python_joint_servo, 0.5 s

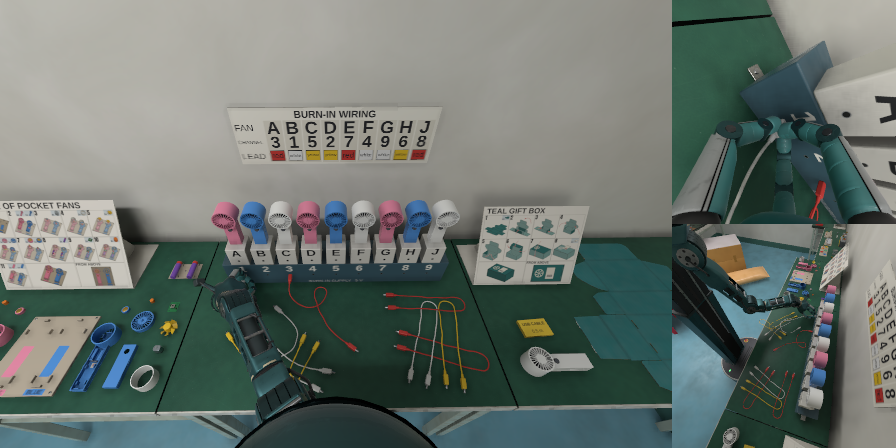R joints -34 21 71 17 -47 67, 600 300 62, 85 3 -53, 29 -85 43, 1, tips 0 -13 150, 0 0 144, -11 7 151. Torso joints 716. Base. Head 0 46. Camera 112 0 812, 70 0 -72, 0 -100 0
arm.servo_j([-0.597, 0.360, 1.234, 0.294, -0.812, 1.175])
arm.gripper.move(0.001)
arm.move_thumb(0.000, -0.013, 0.150)
arm.move_index(0.000, 0.000, 0.144)
arm.move_middle(-0.011, 0.007, 0.151)
torso.move(0.716)
base.move(0.000, 0.000, 0.000)
head.move(0.001, 0.798)

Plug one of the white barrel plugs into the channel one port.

arm.servo_j([-0.600, 0.351, 1.247, 0.295, -0.815, 1.174])
arm.gripper.move(0.017)
arm.move_thumb(0.000, 0.009, 0.137)
arm.move_index(-0.015, -0.009, 0.131)
arm.move_middle(0.015, -0.009, 0.129)
